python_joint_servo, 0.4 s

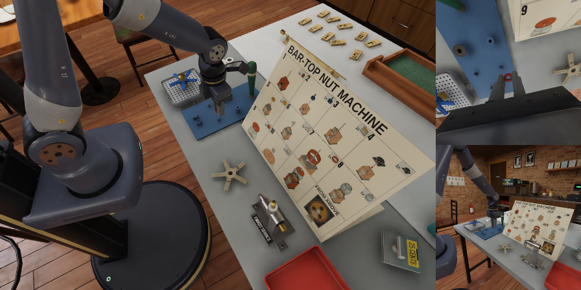R joints -17 36 98 0 46 1, 449 120 84, -1 -1 -100, 28 -96 0, 18. Torso joints 475. Base. Camera 400 -405 646, 3 57 -82, 97 -20 -11
arm.servo_j([-0.299, 0.622, 1.718, -0.005, 0.808, 0.018])
arm.gripper.move(0.018)
torso.move(0.475)
base.move(0.000, 0.000, 0.000)

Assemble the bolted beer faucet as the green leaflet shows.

arm.servo_j([-0.040, 0.524, 1.699, -0.007, 0.925, -0.240])
arm.gripper.move(0.000)
